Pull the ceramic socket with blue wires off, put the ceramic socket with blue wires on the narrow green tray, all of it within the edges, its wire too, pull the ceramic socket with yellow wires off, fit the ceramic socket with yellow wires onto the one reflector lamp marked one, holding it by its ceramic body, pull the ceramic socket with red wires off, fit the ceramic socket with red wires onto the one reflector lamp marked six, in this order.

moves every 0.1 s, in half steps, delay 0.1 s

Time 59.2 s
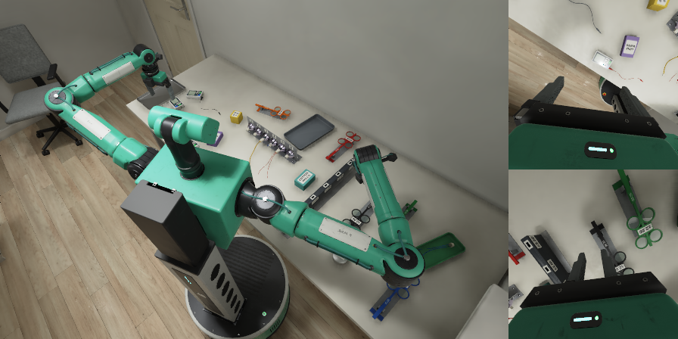C551 R579756423521597510539501408030e572707324 L364708539500600501591501458110e296659475

R410498567500492500500
R411498567500494500500
R411500567502494499500e533468608
R410498567502492499500e530464614
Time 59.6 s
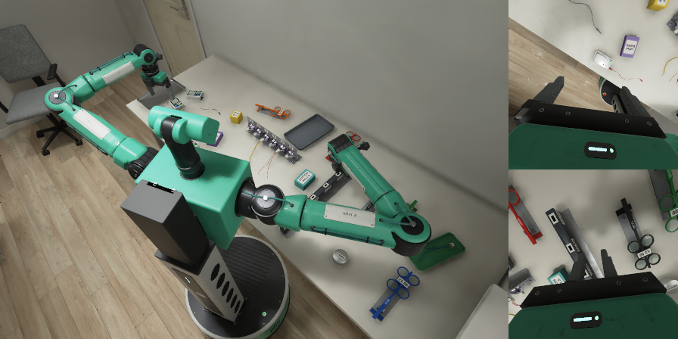C551 R560756438521597511543501410030e581701343 L364708539500600501591501458110e296659475

R411496567502492499500e521462624
R411498567502492499500e513466628
R410498567502492499503e500468637
R410498565502492499500
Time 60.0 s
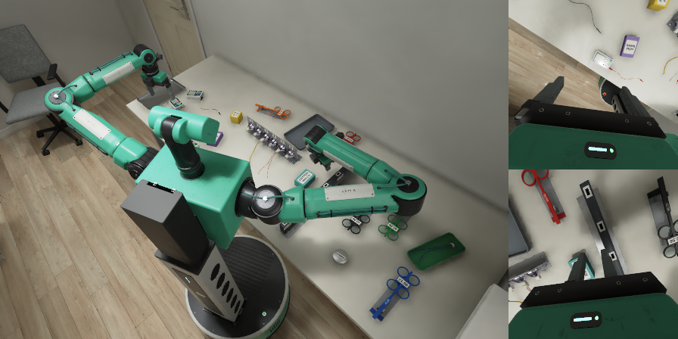C551 R541756453522597514549501413030e585694370 L364708539500600500591501458110e296659475

R412500565502492499500
R412498565502492499500
R412498565502492499500e461480630
R412498565500492500500
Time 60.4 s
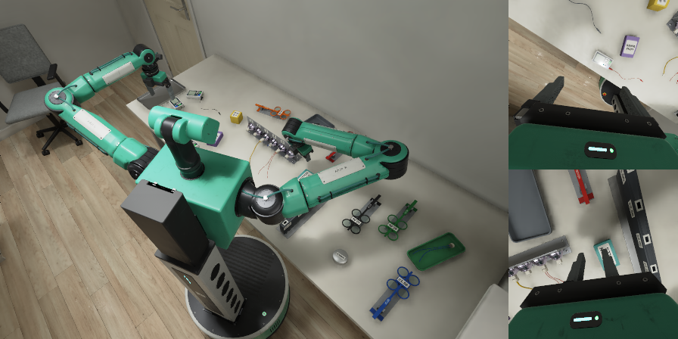C551 R522756468523596516553501415033e582689400 L364708539500600501591501458110e296659475

R412498565501492498500
R412498565502492499500
R412498565502492499500
R412498565502492499500e430496597
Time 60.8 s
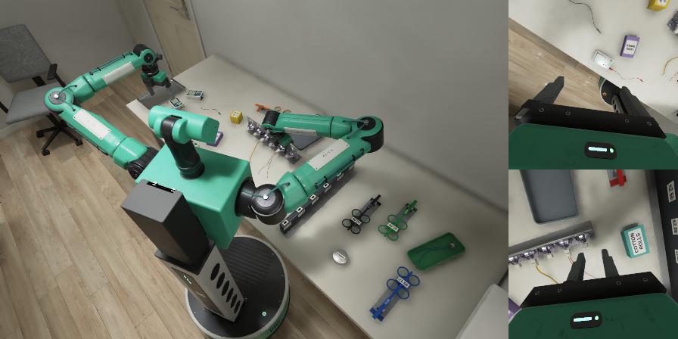C551 R503756483524596517558500419033e570686426 L364708539500600500591500458110e296659475

R412498565502492499500e429496588
R414498564502492499500e424500581
R416502564502492499500e422504574
R420514567502490499500e422512568
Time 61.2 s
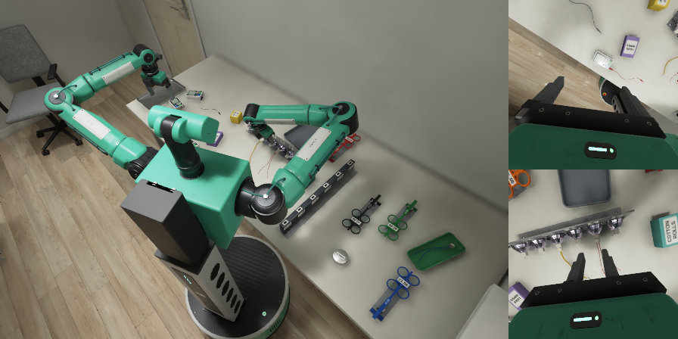C551 R484756498524595519563500422033e554685446 L364708539500600500591500458110e296659475

R428530568502490499500e424520560
R450556563504494499500
R473576555502496499500
R496582538502498501500
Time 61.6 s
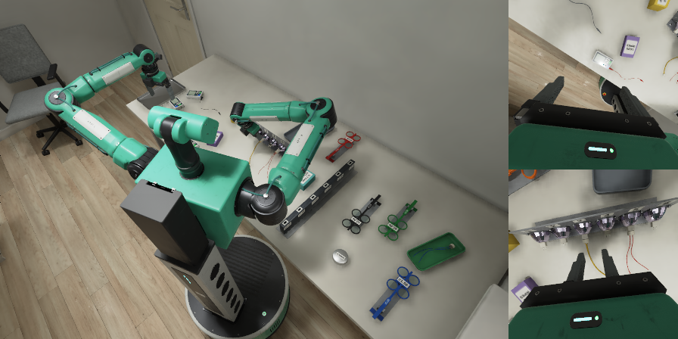C551 R470765512525595521567499425033e538689459 L364708539500600500591500458110e296659475

R510572523
R513550512
R511532505
R506514502
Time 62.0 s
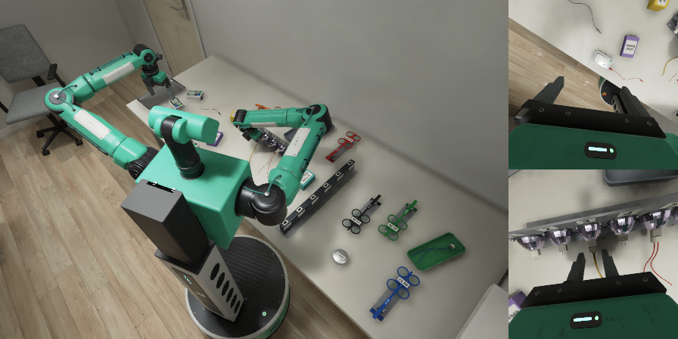C551 R471779518524595522567500426033e534699462 L364708539500600500591500458110e296659475

hold
hold
hold
hold
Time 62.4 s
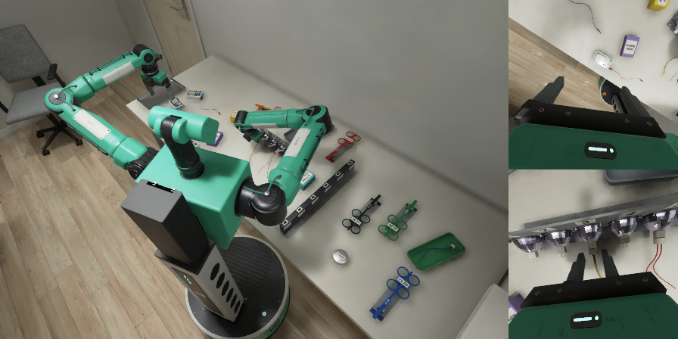C551 R471780518524595522567500426033e534700462 L364708539500600500591500458110e296659475

hold
R503500497
R503500495
hold
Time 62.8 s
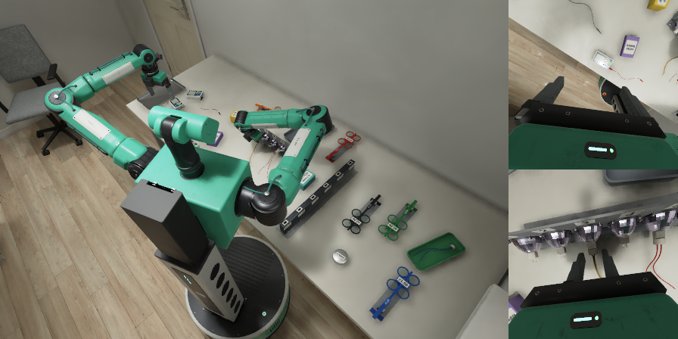C551 R472781518524595522567500426033e535700462 L364708539500600500591500458110e296659475

hold
hold
hold
hold
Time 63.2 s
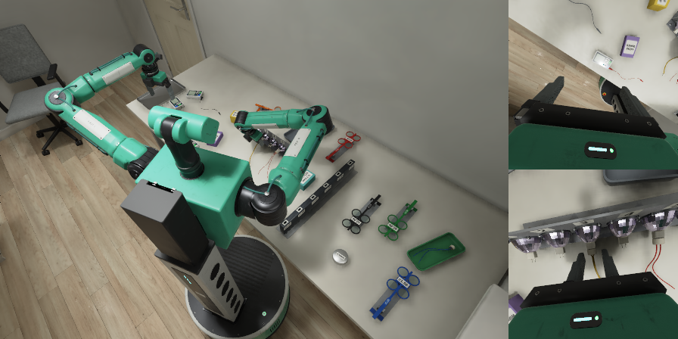C551 R472781518524595522567500426033e535700462 L364708539500600500591500458110e296659475

R504498501500500500495
hold
R504498501
R502498501500500500472
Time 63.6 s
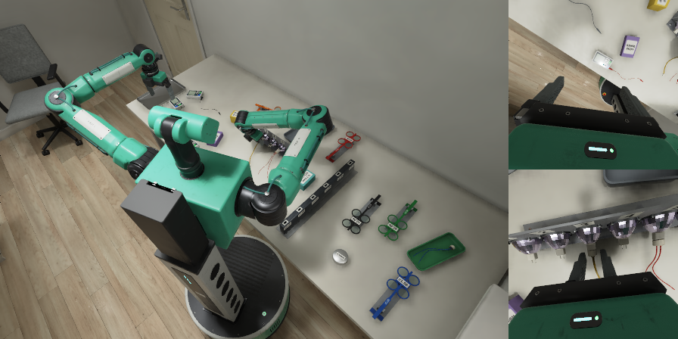C551 R472781518524595522567500426028e535700462 L364708539500600500591500458110e296659475

hold
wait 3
R497498495
R492498490
R487498486
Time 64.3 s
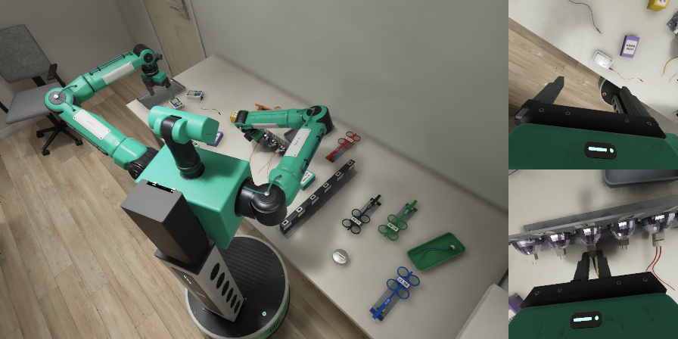C551 R472781518524594522567500426016e535700462 L364708539500600500591500458110e296659475

R484498483
R486498484
R492498490
hold
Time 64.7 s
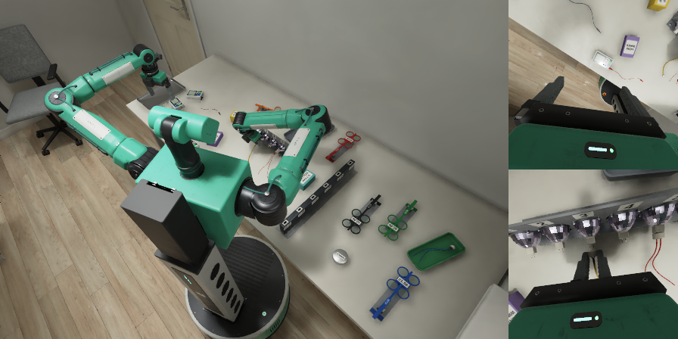C551 R470780516524594522567500426016e534700463 L364708539500600501591500458110e296659475

hold
hold
hold
R484498514
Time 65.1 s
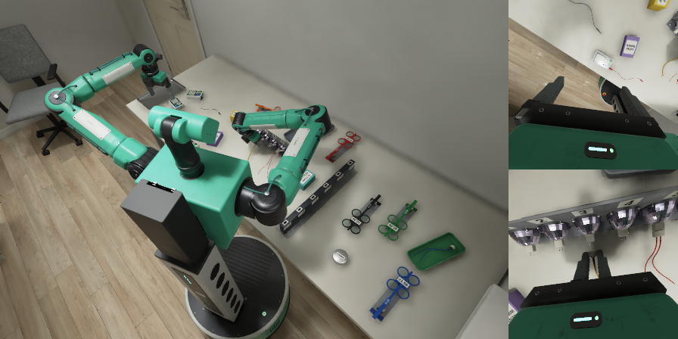C551 R469780516524595522567500426016e534700463 L364708539500600500591500458110e296659475

R466498534
R446498554
R434498567
R434498567
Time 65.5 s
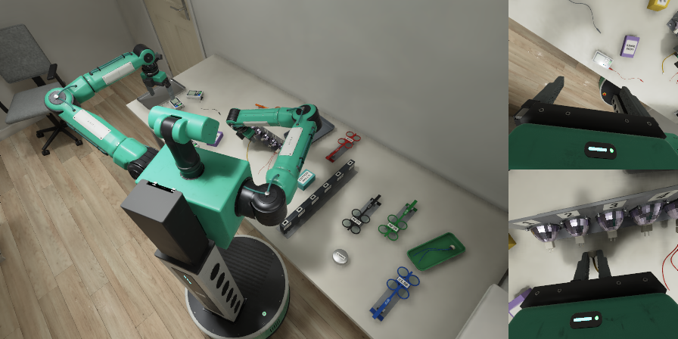C551 R460781525524595521567499426016e525701467 L364708539500600500591500458110e296659475

R445496560
R469496546
R490496528
R501498513
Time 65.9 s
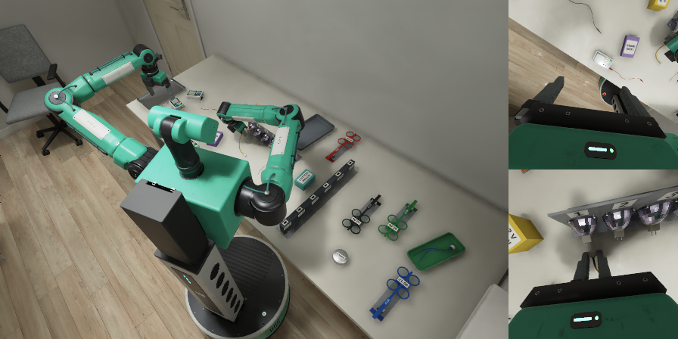C551 R451781537524595521567499426016e510704472 L364708539500600500591500458110e296659475

R501498502502500501500
hold
hold
hold
R504498499
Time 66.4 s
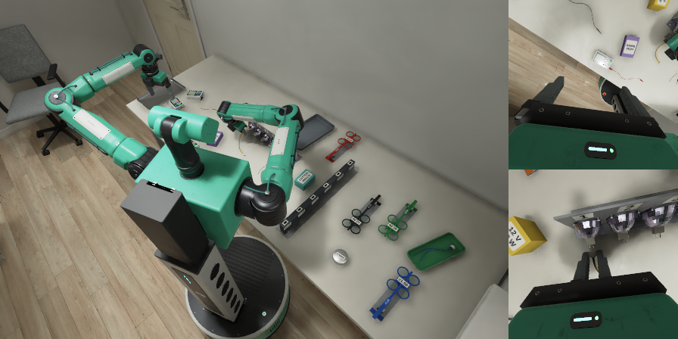C551 R451780538524595522567500426016e509704472 L364708539500600500591500458110e296659475

hold
R504498501
R504498501
R504498501
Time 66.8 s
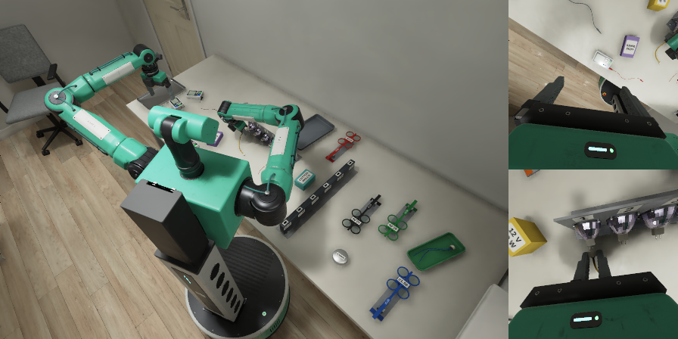C551 R451780539524595522567500426016e509704472 L364708539500600500591500458110e296659475

R506498502
R508498502
R511498505
R515498506
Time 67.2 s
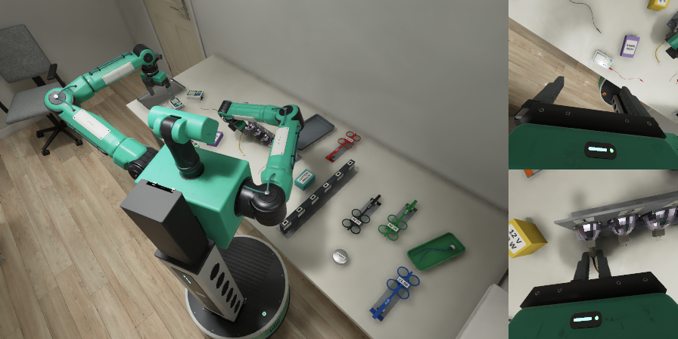C551 R452781539524595522567500426016e510705472 L364708539500600500591500458110e296659475

R518498509
R518498509
R516498509
hold
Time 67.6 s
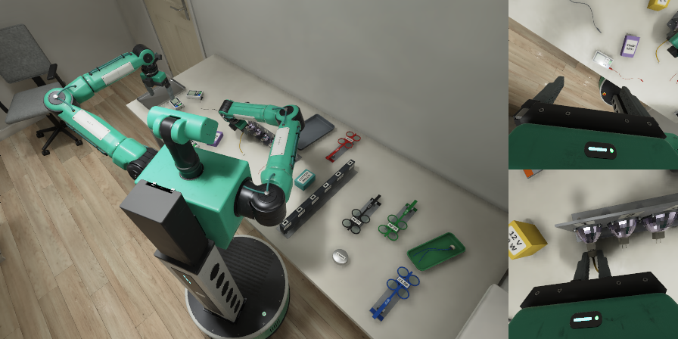C551 R453781540523595521567500426016e510705472 L364708538500600500591500458110e296659475

hold
R504498499
R499498496
hold
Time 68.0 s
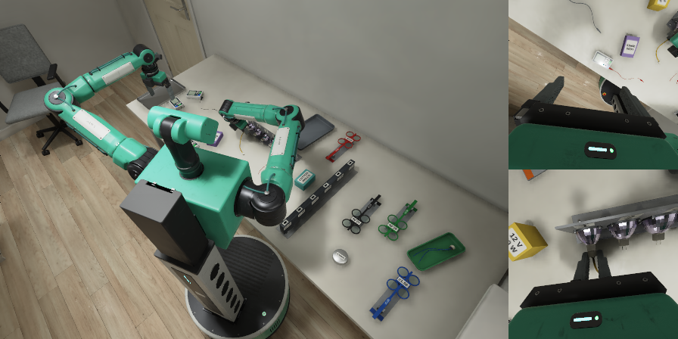C551 R453781540524595522567500426016e510705472 L364708539500600500591500458110e296659475

hold
hold
R499498496500500500510
hold
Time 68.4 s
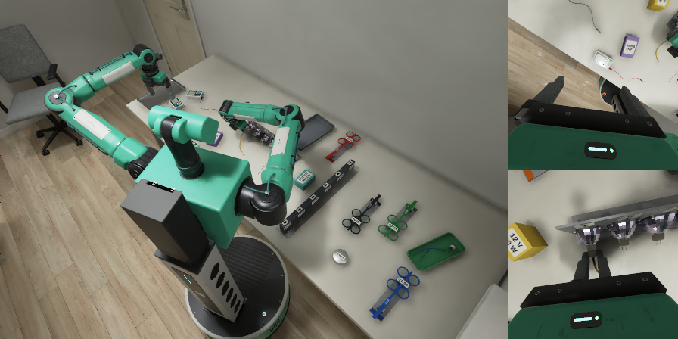C551 R453781540524594522567500426016e510705472 L364708539500600500591500458110e296659475

hold
hold
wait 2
R496472491
R493448480500500500503
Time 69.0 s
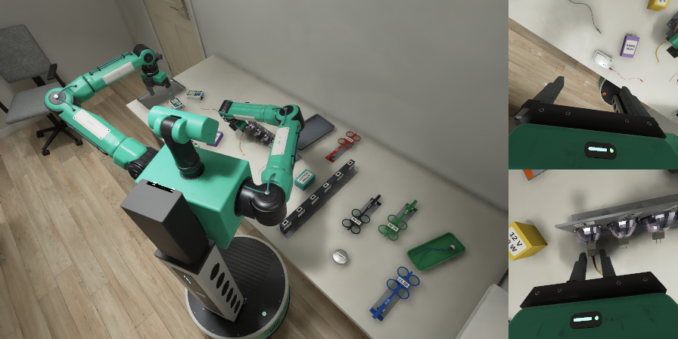C551 R453781540524595522567500426026e510705472 L364708539500600500591500458110e296659475

R509438459
R530442436500500500504
R554462423
R570486417
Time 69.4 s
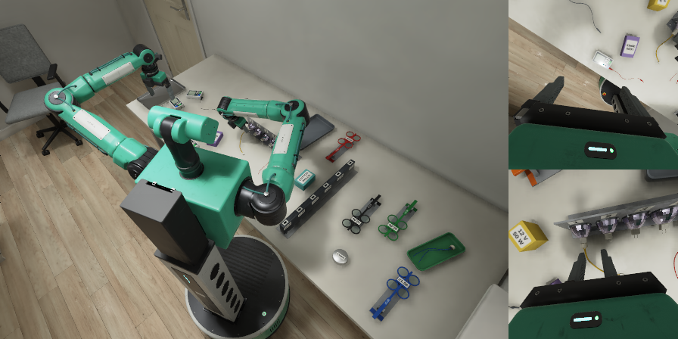C551 R454769531524594522567500426030e517697470 L364708539500600500591500458110e296659475

R576500417
R576502417498500499503
R576500417
R576500417
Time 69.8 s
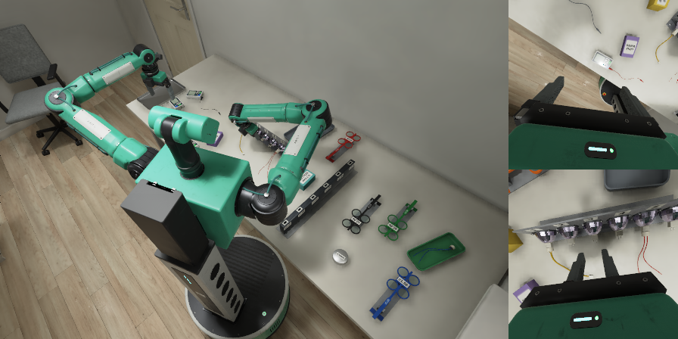C551 R470768514524594523567501426033e536693461 L364708539500600500591500458110e296659475

R578512419
R575526429
R559544456
R539554486
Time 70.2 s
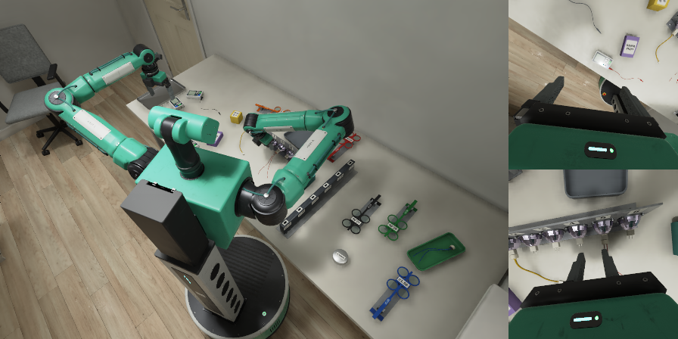C551 R486770498524594522567500426033e553693448 L364708539500600500591500458110e296659475

R523548500
R512532503
R504514501
hold
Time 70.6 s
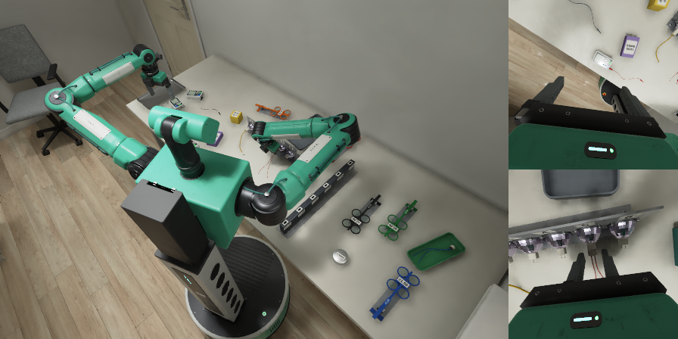C551 R492780496524595522567500426033e556698446 L364708539500600500591500458110e296659475

hold
hold
R501500496500500500495
R501498496500500500467
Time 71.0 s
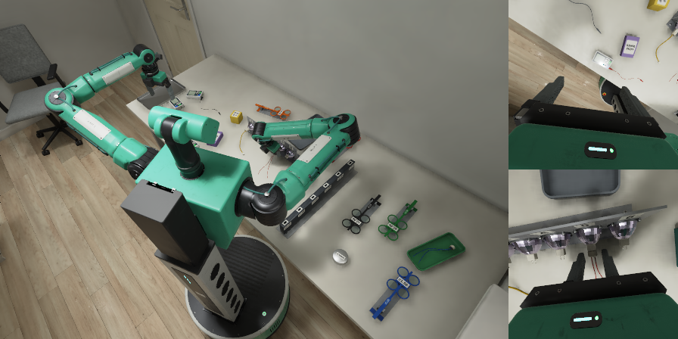C551 R492781497524595522567500426030e556699446 L364708539500600500591500458110e296659475

hold
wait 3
R497498495
R494498492
R489498487
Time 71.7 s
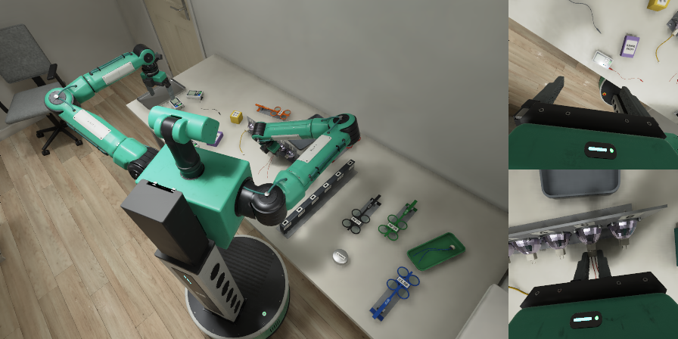C551 R491781496524594522567500426016e556699446 L364708539500600500591500458110e296659475

R484496483
R484496483
R490498489
R498500493
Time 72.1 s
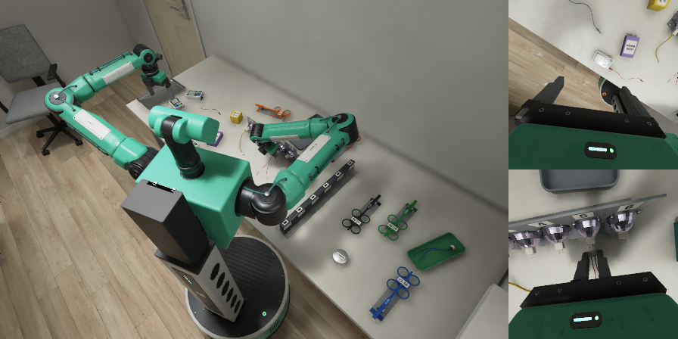C551 R489780494525594522567500426016e555699447 L364708539500600500591500458110e296660475

hold
hold
hold
R513498483
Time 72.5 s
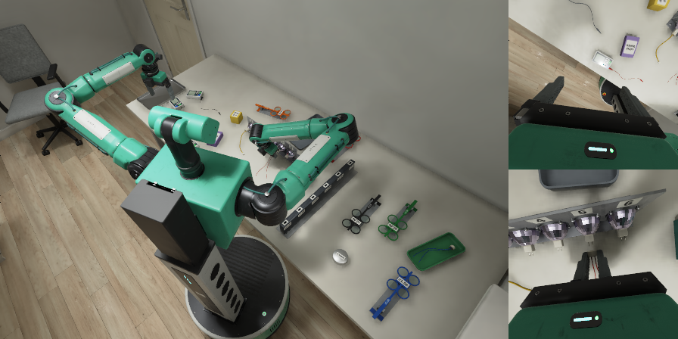C551 R489781494524595522567500426016e555699447 L364708539500600500591500458110e296659475

R526498466
R540500453
R544500452
R535498468
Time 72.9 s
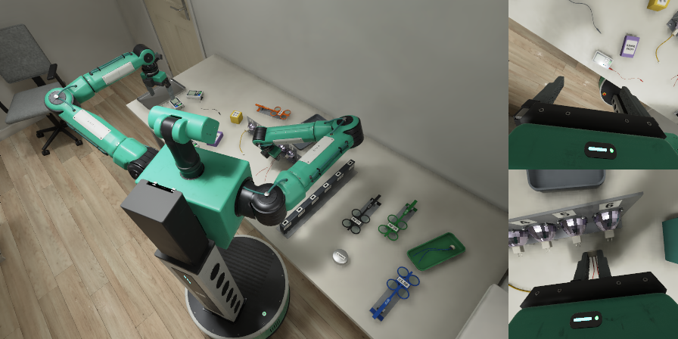C551 R493781488524594522567500426016e560699442 L364708539500600500591500458110e296659475

R524498488e515490481
R513500497
hold
hold
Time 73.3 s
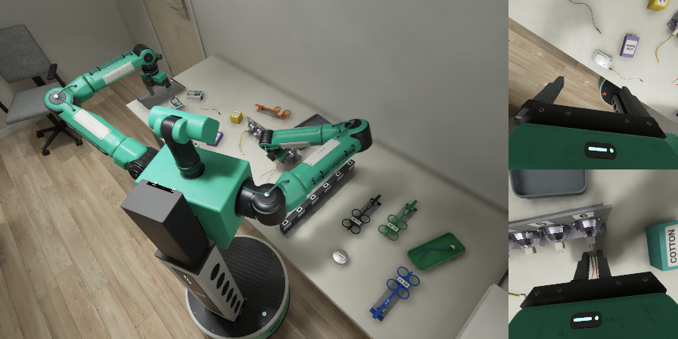C551 R499781484524595522567500426016e565697436 L364708539500600500591500458110e296659475

hold
R502498499
R504498501
R504498501
R502498501
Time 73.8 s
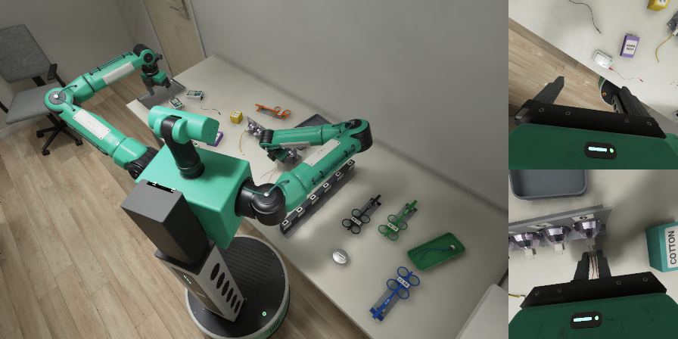C551 R500781484524595522567500426016e565697436 L364708539500600500591500458110e296659475

R504498501
hold
R506498502
R509498505
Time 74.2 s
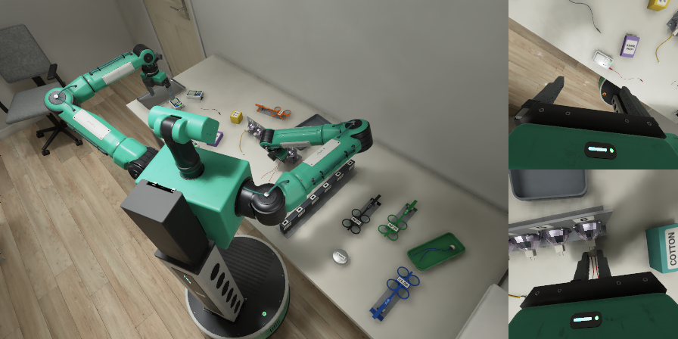C551 R500781485524595522567500426016e565697436 L364708539500600500591500458110e296659475

R513498506
R516498509
R516498509
R516498509
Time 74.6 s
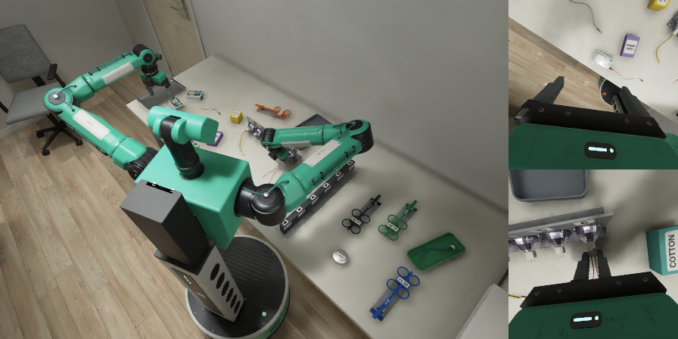C551 R501781485523595521568500426016e566697435 L364708538500600500591500458110e296659475

hold
R512498503503502497500
hold
hold
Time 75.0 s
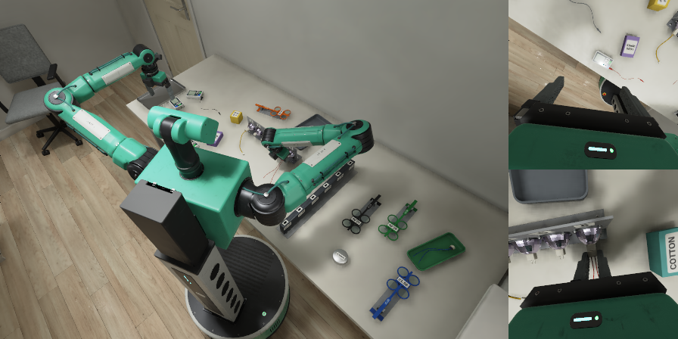C551 R501781486523595522567500426016e566697435 L364708539500600500591500458110e296659475

R504498499
R499498496
hold
hold
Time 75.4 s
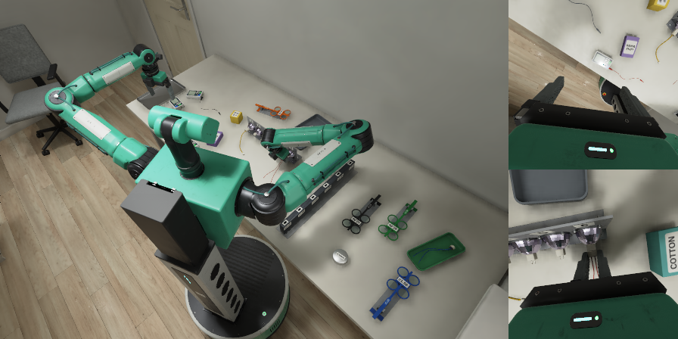C551 R501781486525594522567500426016e566697435 L364708539500600500591500458110e296659475

hold
R499498496500500500510
hold
hold
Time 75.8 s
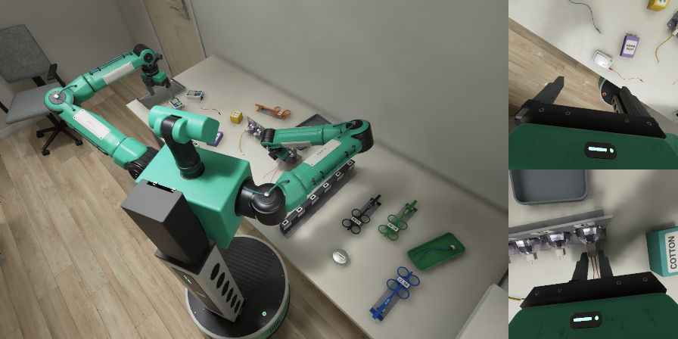C551 R501781486525594522567500426026e565697435 L364708539500600500591500458110e296659475

hold
hold
hold
R496476493
R488452484
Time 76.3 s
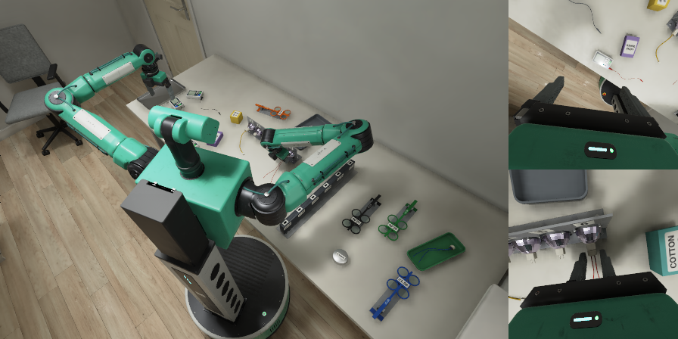C551 R501780485525594522567500426026e565697435 L364708539500600500591500458110e296659475

R478430475
R467418468
R458416462
R457426459e480450511
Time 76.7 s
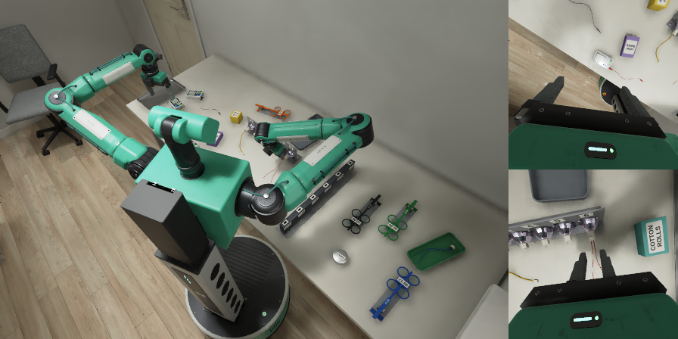C551 R495765480525594522567500426026e565690435 L364708539500600500591500458110e296659475

R466444466
R476460475
R488480484
R498494493
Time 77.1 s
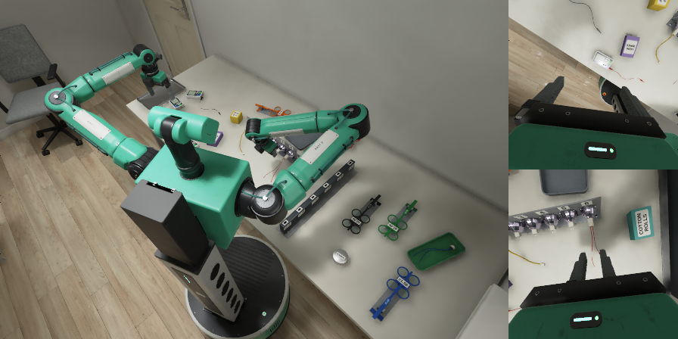C551 R488754474525594522567500426026e561681437 L364708539500600500591500458110e296659475

hold
hold
hold
hold
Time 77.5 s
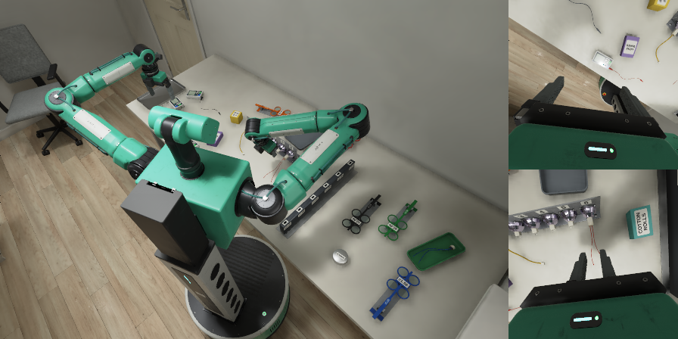C551 R488754473525594522567500426026e561681437 L364708539500600500591500458110e296659475

hold
hold
hold
hold
